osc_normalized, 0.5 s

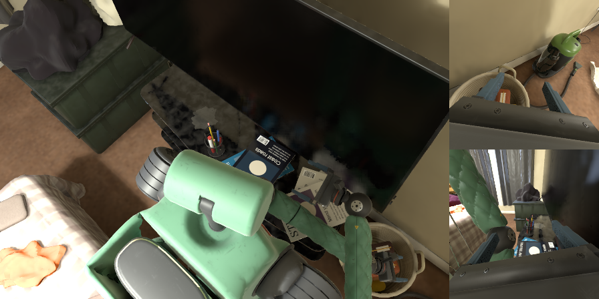R 446 27 848, -15 99 -7, 97 16 20, 110. L 542 -433 418, 56 -58 -58, -72 -69 0, 80. Camera -67 -278 2219, 27 39 -88, 68 -73 -11

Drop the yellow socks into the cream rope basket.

[0.000, 0.002, 0.000, 0.000, 0.000, 0.000, -1.00, -0.158, 0.369, 0.363, -0.048, -0.111, -0.048, -0.46]
